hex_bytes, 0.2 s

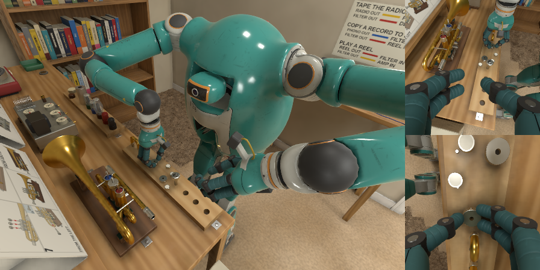R -137 557 532, -1 100 0, -63 0 -78, 16, tips 0 -20 145, 12 13 146, -12 14 146. L 35 363 305, -63 64 43, 55 -1 83, 21, tips 0 19 146, 12 -19 147, -12 -18 146. Base. Camera 1397, 4 63 77, 100 -6 0

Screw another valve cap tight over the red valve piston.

7FE8047EF800800800FE1800800800800800800800800800800800800800800800D51800800800800800800800800800800800800
